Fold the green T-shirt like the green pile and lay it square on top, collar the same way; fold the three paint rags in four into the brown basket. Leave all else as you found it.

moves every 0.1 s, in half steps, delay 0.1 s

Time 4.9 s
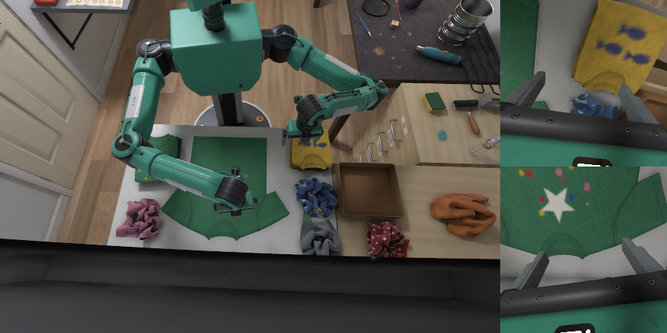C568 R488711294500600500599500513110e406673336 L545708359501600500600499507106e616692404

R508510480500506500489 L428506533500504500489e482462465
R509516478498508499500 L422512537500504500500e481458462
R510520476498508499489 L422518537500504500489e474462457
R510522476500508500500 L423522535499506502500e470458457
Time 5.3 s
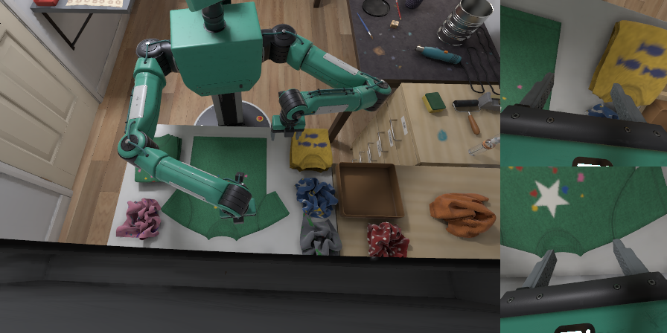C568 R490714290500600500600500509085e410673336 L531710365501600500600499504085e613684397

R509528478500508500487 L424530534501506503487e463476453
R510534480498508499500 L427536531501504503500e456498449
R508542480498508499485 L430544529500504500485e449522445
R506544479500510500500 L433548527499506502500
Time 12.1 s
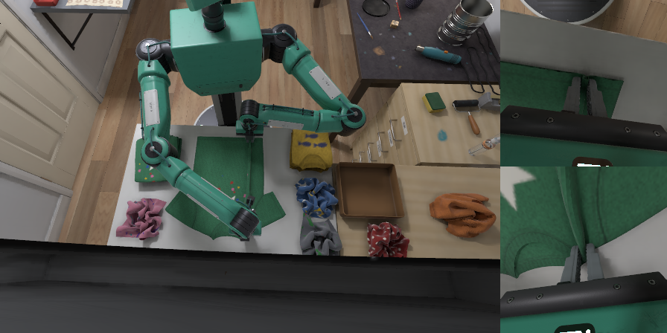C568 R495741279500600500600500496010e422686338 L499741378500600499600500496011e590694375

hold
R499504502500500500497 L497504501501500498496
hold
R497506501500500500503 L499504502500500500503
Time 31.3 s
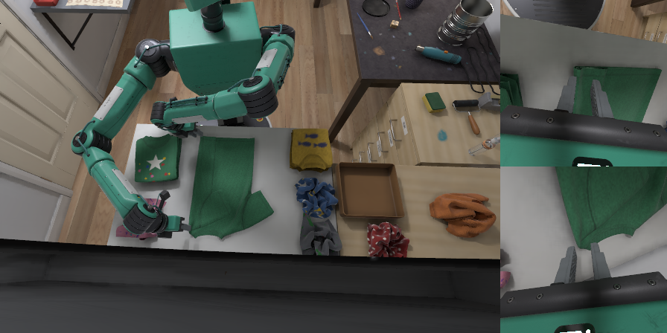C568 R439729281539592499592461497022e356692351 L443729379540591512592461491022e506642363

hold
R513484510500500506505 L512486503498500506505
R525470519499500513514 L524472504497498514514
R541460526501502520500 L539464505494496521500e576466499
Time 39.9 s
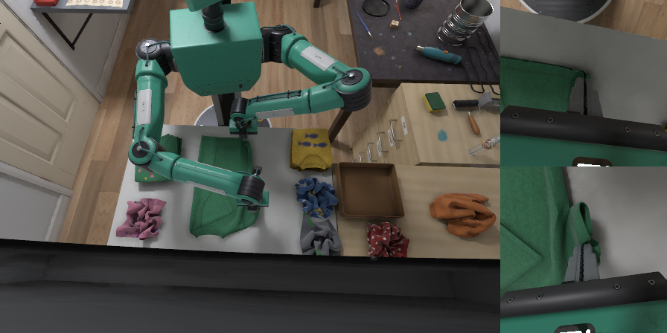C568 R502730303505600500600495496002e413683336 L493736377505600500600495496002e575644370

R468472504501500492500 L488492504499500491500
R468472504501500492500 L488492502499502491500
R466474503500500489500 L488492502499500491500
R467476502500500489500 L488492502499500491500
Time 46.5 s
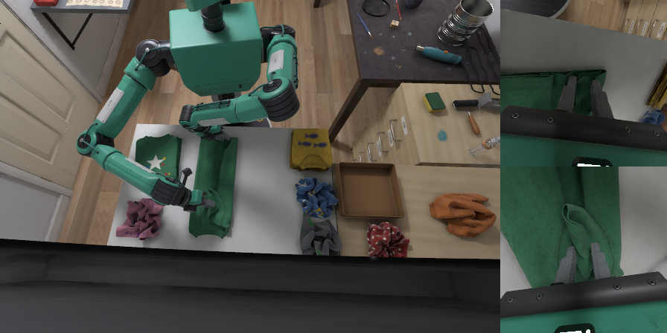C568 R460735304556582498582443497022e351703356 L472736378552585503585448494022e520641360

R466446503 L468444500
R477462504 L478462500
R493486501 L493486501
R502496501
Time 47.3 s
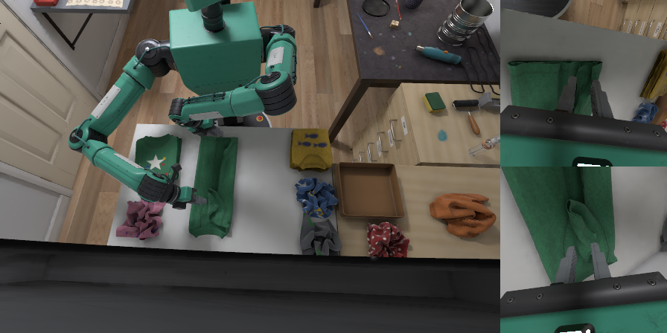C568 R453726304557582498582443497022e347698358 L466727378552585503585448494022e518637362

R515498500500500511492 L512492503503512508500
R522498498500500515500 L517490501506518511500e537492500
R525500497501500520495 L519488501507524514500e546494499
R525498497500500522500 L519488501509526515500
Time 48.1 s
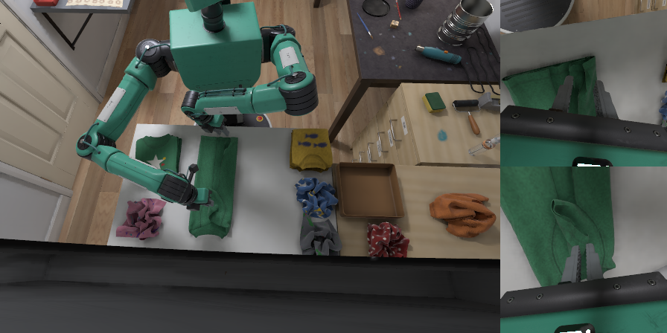C568 R462727303536593499593464496000e360693349 L471723378537593498586465464031e533637361

R522498500501500520500 L516496502507526514505
R522500500501500518500 L516498502507526514500
R522502500499500517500 L515498500505526513500
R522504500499500517500 L515498500506528511500
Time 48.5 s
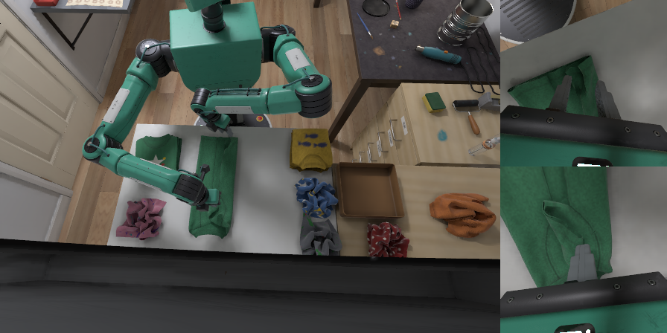C568 R466727303522598499598478496000e370689344 L475723378527596498581476446036e544640361

R523508501500500515500 L515498500506528511504
R522510500500500515500 L515498500506526511500e545514506
R519514501500500515500 L515500500506528511503e545516506
R515514500498500514500 L513500501506528511500e545518506
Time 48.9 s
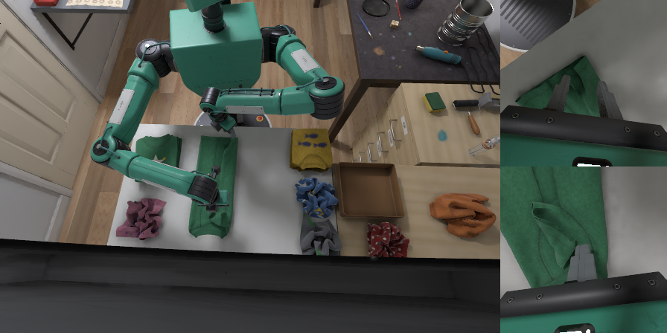C568 R471729302510599500599490496000e379687340 L478723377518598498569485429043e554643362

R511516500499500513500 L513498501506528511504
R506518502500500511500 L511500500504528510500
R501522503501500509500 L508502501504528510505
R495526502 L507504503503528510500
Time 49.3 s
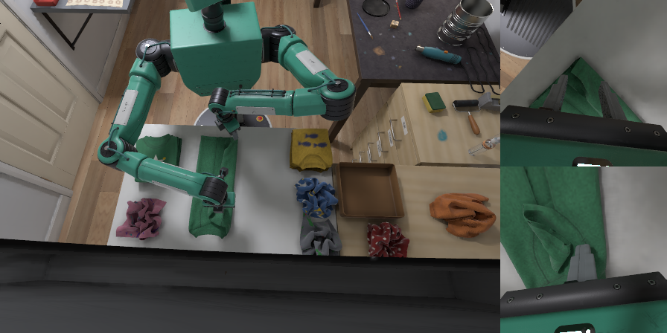C568 R473733302501600500600499496000e386686339 L480723377510599499554494416052e563647363

R488524502 L507506503503528510500
R478514502 L504506502501526507500
R467504502 L502504501502524505500
R462500504 L502502501500520504500
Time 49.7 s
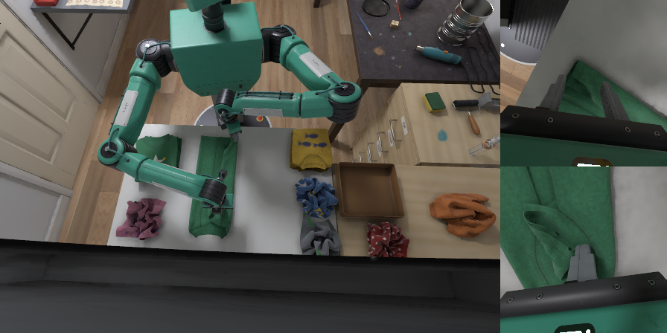C568 R469738302500600500600500496000e384688339 L482725377504600499536498407052e569651364

R460498503 L501502503500518504500
R461498501 L501502503500518504500
R461498501 L501502503500518504500
R461500501 L501502503498518504500
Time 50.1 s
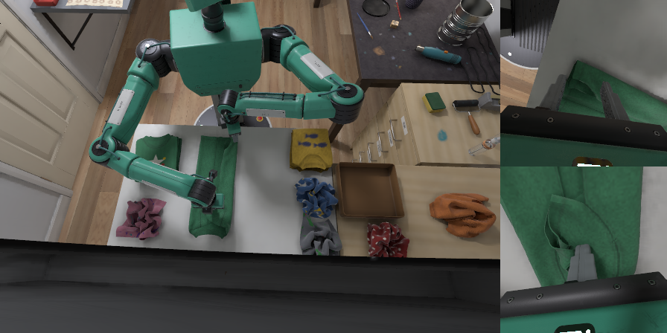C568 R461738302500600500600500496000e377688341 L482725377500600500522500402052e571654365

R461498501 L500502500498518504500
R461498501 L500504500500518504500e505504504
R461498501 L501504503500518504500
R460498503 L501502503498520504500
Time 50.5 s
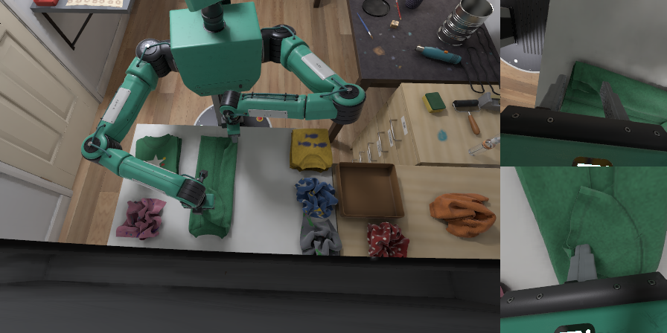C568 R451738302500600500600500496000e368688344 L482726377497600500507500400052e574655366

R462496504 L499500502498520504500
R468488504 L499500502501514503500
R475476507 L501500503501508503500
R484466508
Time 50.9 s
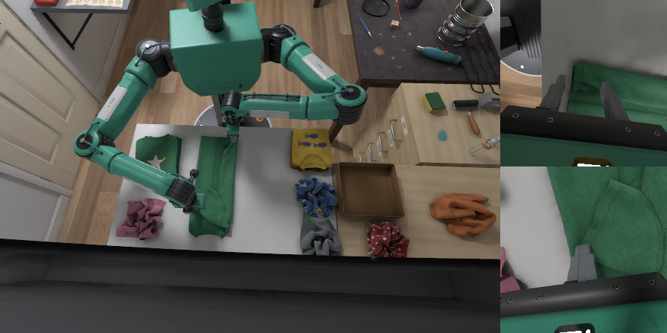C568 R444737302500600500600500496000e363688347 L482727377495600500496500400052e575656366

R491462507
R495468507
R498478506
R500488504
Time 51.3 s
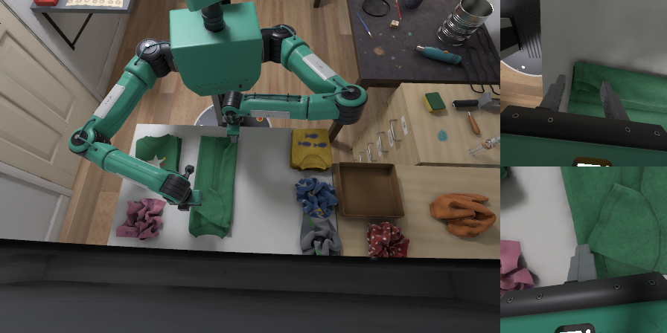C568 R442730304500600500600500496000e360685348 L482727377495600500496500400052e575657366

R501494503
hold
hold
R500494511500508500514
R501490520500514500508 L500500500498500499503
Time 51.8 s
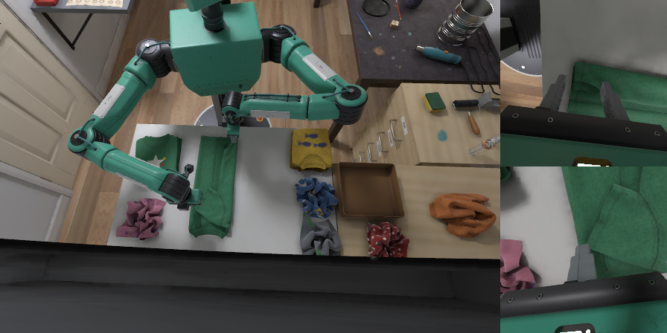C568 R442729304500600500600500496000e360684348 L482727377495600500496500400052e575657366

R499486528500522500500
R499484534501528498496 L500500500500500500497
R497484538501530498500
R499486540500530500504 L500500500
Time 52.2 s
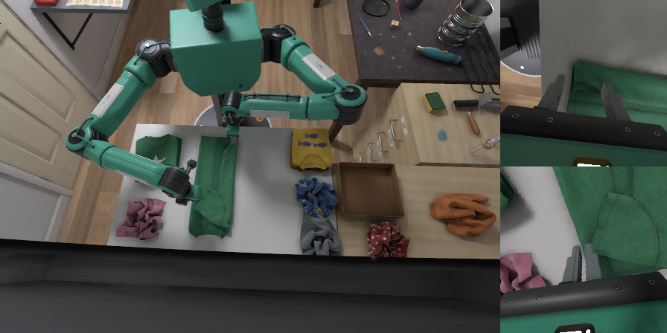C568 R442727309501600500598499481010e358684349 L482727376495600500496499400053e575657366

R500488541500530500500 L500502500
R500490541501530498504
R500492543501530498500 L502502501
R499492545501530498504 L501502498
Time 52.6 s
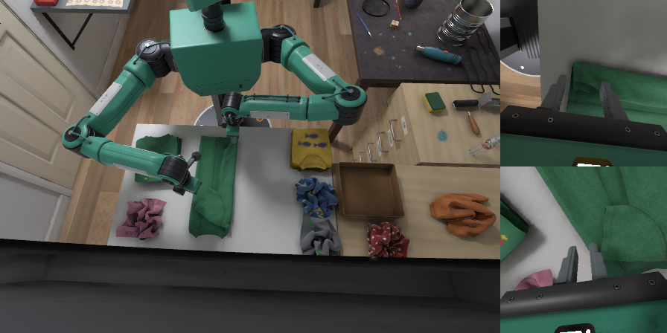C568 R442725317501600500591499459018e355683350 L482727376495600500496500400050e575657366

R499492545500530500500 L501502498500498500503
R500494543500528500504e486494507 L500502500
R501496544501528498500 L500502500500500500495
R501496546503530499504 L500502500500500500494
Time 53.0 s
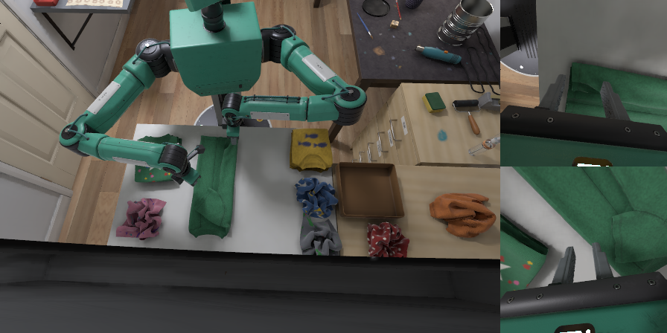C568 R442723326502600499580498440026e352683352 L482728376495600500497500400053e575658366

R500496548503530499500 L500502500
R500498548500530500503 L502502501
R500498548500530500500 L502502501
R500498548501530498503 L499502502
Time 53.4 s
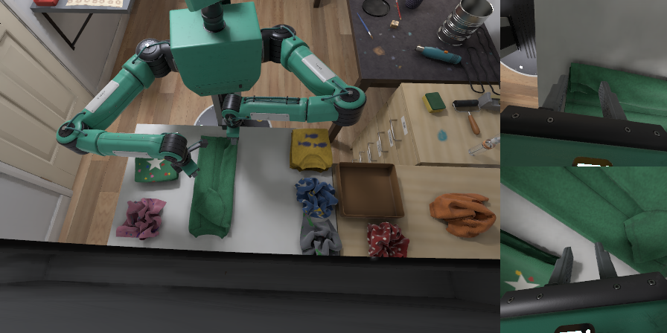C568 R441723336503600500565498424033e350683354 L482729375495600500497500400047e575658366

R500500552501530498500 L499502502
R503502555503530499500 L500502500
R506504559503530499500 L500502500
R507506561500528500505 L500504500
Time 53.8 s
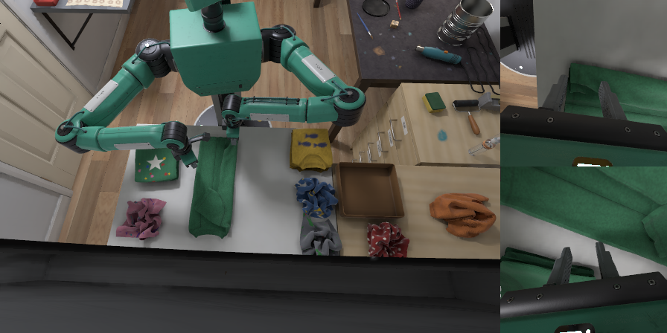C568 R441723347504600500546498411036e348683355 L482729375495600500497500400047e575659365

R508508564500528500500 L500504500
R508510564503530499500e506502496
R510514560503530499500 L500504500
R511516558503530499505 L499506502
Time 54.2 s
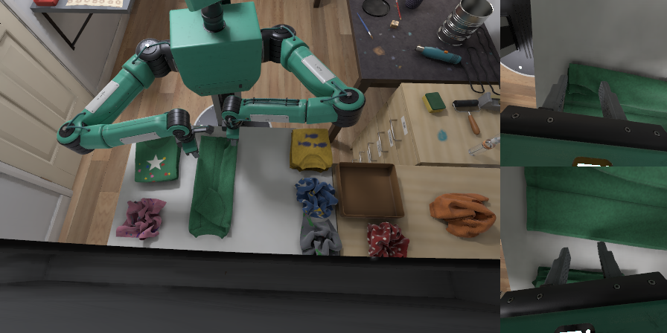C568 R443725360504600500526499403041e349684354 L481730375495600500497500400047e575659365

R513520553501530498500 L499508502
R511524548501528498500 L500510500
R509534541502522501500 L500520500
R509542532502516501500 L499528502
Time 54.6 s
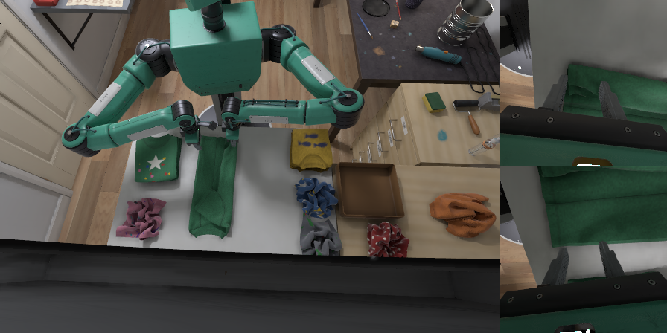C568 R445730371505600500504499400046e352687353 L481732374495600500497500400047e574661365

R509540521500508500500 L499532502
R505532513500504500504 L501528503
R502518505 L501516503
R501506503500500500496
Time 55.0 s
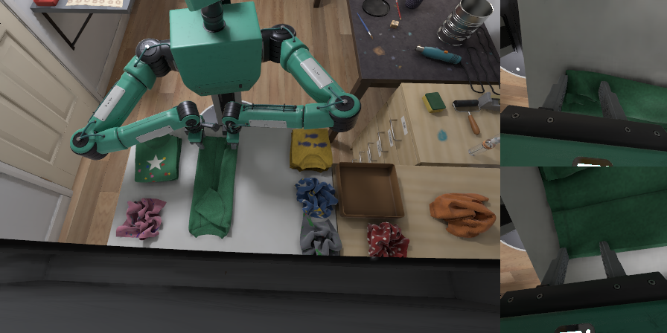C568 R447739376505600500496500400050e355693352 L481739374495600500496500400047e574665364

hold
hold
hold
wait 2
R501502503498500499504 L499502502
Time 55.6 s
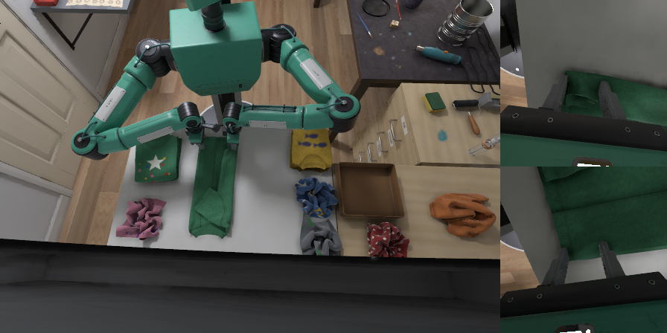C568 R447740376505600500496500400046e355694352 L481740374495600500496500400047e573665364

R501504503 L499504502
R499504502500500500496 L499504502
R500504500 L501504503
L501504503
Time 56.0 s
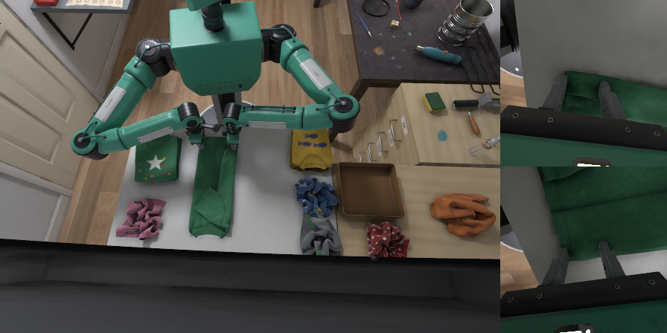C568 R447740376505600500496500400046e355694352 L481740374495600500497500400047e573666363

hold
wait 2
R502502501500500500504 L501504503
hold
R499502502500500500496
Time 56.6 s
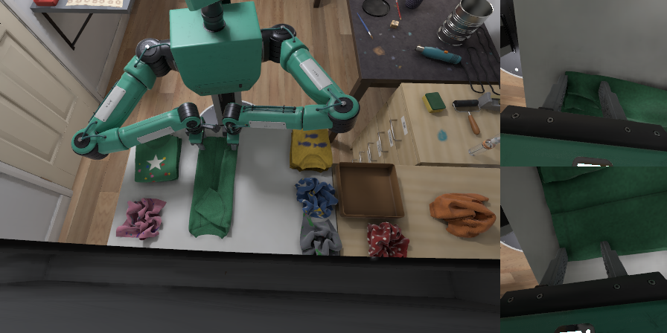C568 R447740376505600500496500400050e355694352 L481741374495600500497500400047e573666363

hold
hold
hold
R501504503498500499493 L501502503501500498490
L501502503501500498490
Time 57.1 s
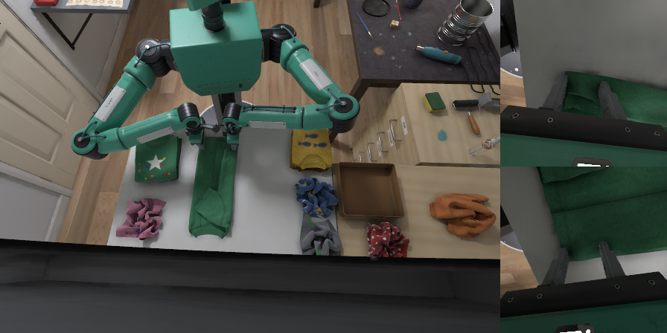C568 R447740376505600500496501400046e354694352 L481741374495600500497500400047e573666363

R500502500 L500504500
R500502500499500502500 L500504500500500500504
R500504500499500502494 L501504503500500500497
hold
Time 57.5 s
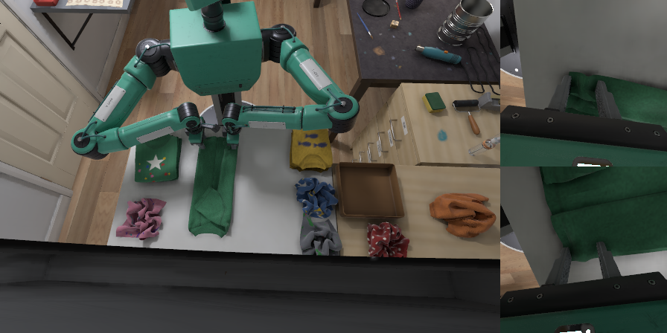C568 R447740376505600500496500400039e355694352 L481741374495600500497500400039e573666363

L501502503
hold
R499502502500500500494 L499504502500500500492
hold
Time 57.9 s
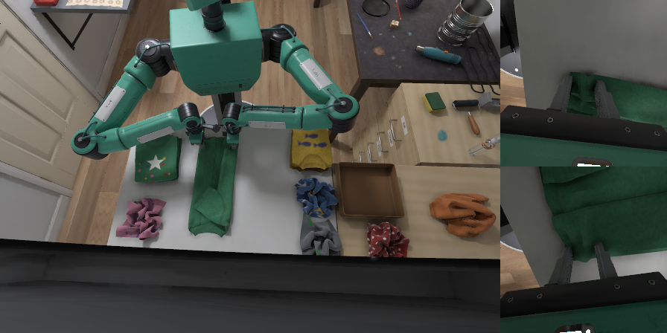C568 R447740376505600500496500400033e355694352 L481741374495600500497500400035e573666363

R502504501
hold
R500502500498500499494 L502504501500500500495
hold
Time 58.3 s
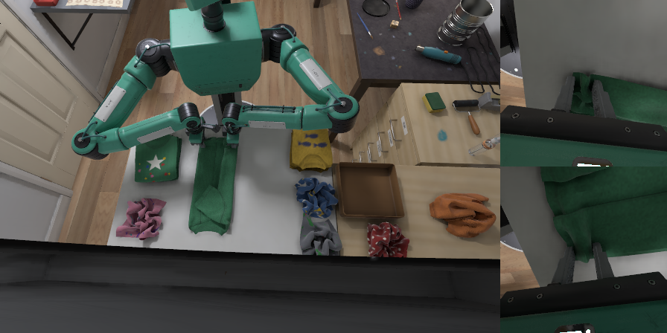C568 R447740376505600500496501400027e355694352 L481741374495600500497499400027e573666363

R499504502
R499504502499500502500
R499504502499500502494 L501504503500500500493
hold
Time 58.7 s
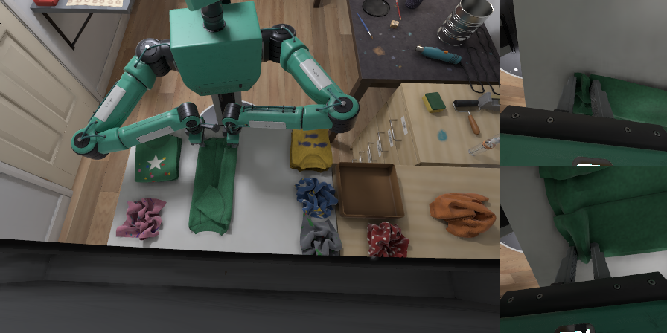C568 R447740376506600500496500400022e354694352 L481741374495600499497499400022e573666363

hold
hold
R500502500500500500494 L501502503501500498494
hold
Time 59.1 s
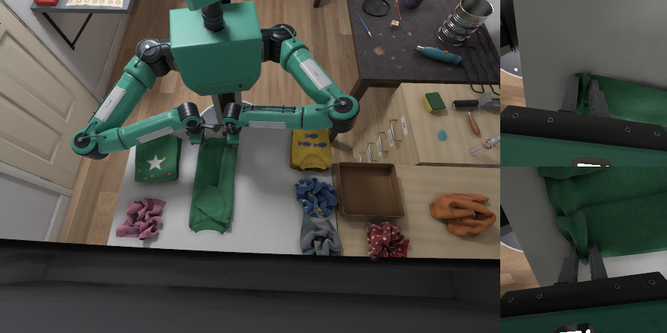C568 R447740376505600500496500400011e355694352 L481741374495600499497499400012e573666363

R500504500 L499504502
hold
R501504503500500500496 L501504503500502500495
hold
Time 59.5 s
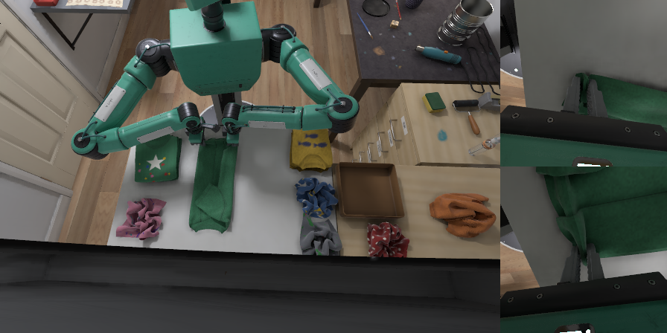C568 R447740376506600500496500400007e354694352 L481741374496600500496499400008e573666363

hold
hold
R500502500
hold
R502504501
hold
hold
R499504502
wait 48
R500492500499500502500 L501490498502500501500
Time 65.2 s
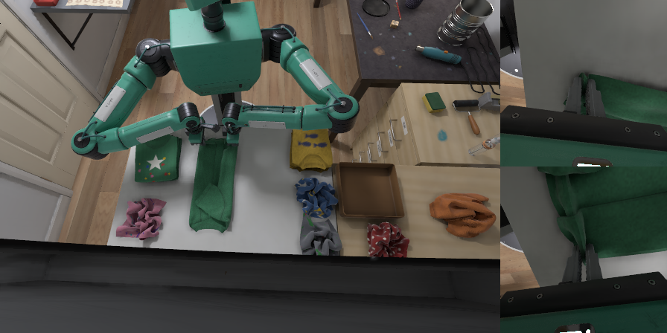C568 R447740376506600500496500400007e354694352 L481741374496600500496499400008e573666363

R499478497 L502478496
R499464491499498502500 L501464492
R500454485 L499454487
R500452478 L498450478
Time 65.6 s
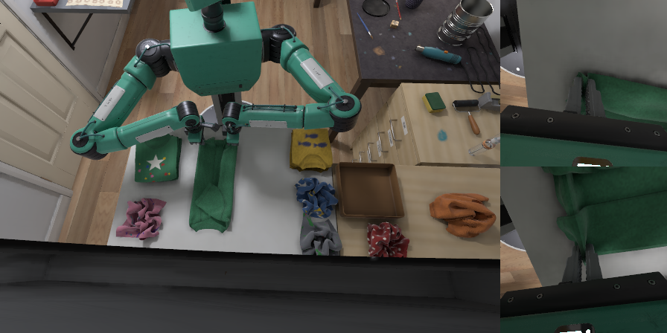C568 R446736375505600500496500400007e355692352 L481736373495600501496500400007e574664364

R499454476 L500452474
R499454471 L501454472502500501500
R500454470 L499456471
R500456470502502501500 L500458470
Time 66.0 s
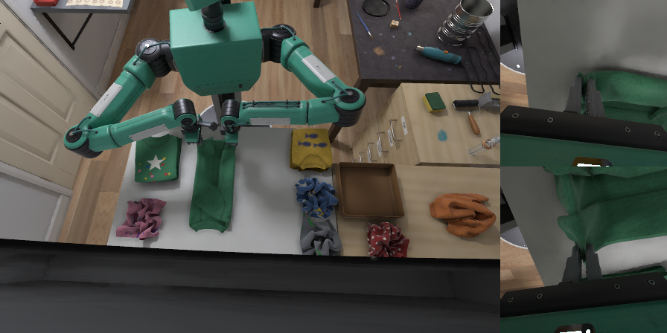C568 R446726369505600500497500400007e354686351 L481726368495600501496501400007e575659366

R500458470 L500458470502500501500
R500460468502500501500 L498458467e500482504
R501460466 L499460465e494478504
R500462463502500501500 L498464462503500499500
